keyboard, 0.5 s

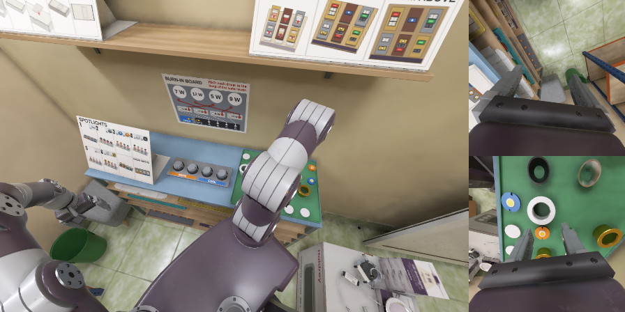R 231 725 372, -2 100 0, -21 -1 98, 57. L -570 680 211, 0 100 0, -74 0 -67, 94. Base. Head -42 53. Camera 810, 0 80 60, 100 0 0

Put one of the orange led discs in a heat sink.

R> d31 f8 s10
